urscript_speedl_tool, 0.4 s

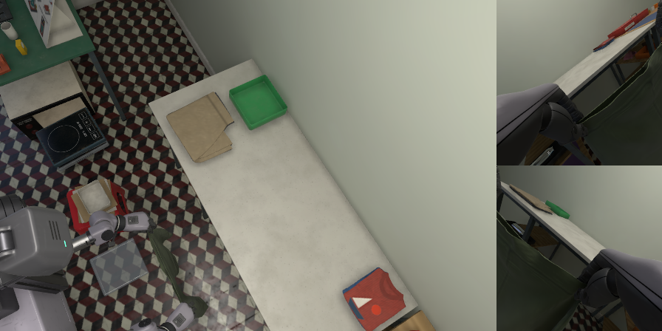R -153 1608 47, 14 96 25, 67 -28 69, 0, tips 10 43 123, 21 50 126, 5 54 128, -11 47 121, -28 48 109. L -321 1609 346, 29 96 -1, -94 28 -21, 0, tips 15 -38 125, 21 -51 126, 5 -51 127, -11 -47 122, -28 -48 109. Base. Camera 1641, 5 93 37, 100 -6 0

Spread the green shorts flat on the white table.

speedl(in_tool([0.000, 0.000, 0.000, 0.00, 0.00, 0.00]), a=5) # right
rq_move(254) # right
set_thumb([0.000, 0.000, 0.000]) # right
set_index([0.000, 0.000, 0.000]) # right
set_middle([0.000, 0.000, 0.000]) # right
set_ring([0.000, 0.000, 0.000]) # right
set_little([0.000, 0.000, 0.000]) # right
speedl(in_tool([0.000, 0.000, 0.000, 0.00, 0.00, 0.00]), a=5) # left
rq_move(255) # left
set_thumb([0.000, 0.000, 0.000]) # left
set_index([0.000, 0.000, 0.000]) # left
set_middle([0.000, 0.000, 0.000]) # left
set_ring([0.000, 0.000, 0.000]) # left
set_little([0.000, 0.000, 0.000]) # left
set_base([0.000, 0.000, 0.000])
